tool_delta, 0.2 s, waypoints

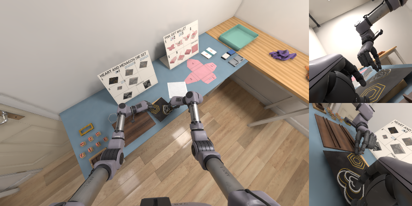R 144 795 318, -16 99 1, -97 -16 19, 9, tips 15 29 124, 22 64 125, 5 43 74, -11 40 66, -27 37 60. L -24 792 304, 65 74 20, -67 67 -32, 9, tips 15 -29 124, 22 -63 126, 5 -43 74, -11 -40 66, -27 -37 59. Base. Head -3 66. Camera 831, 0 91 41, 100 0 0

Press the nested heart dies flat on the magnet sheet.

R499499505t499500500i500500500m500500500r500499500l500500500 L500502502500500500501t500500500i500500500m500500500r500500500l500499499 B500500500 E499500
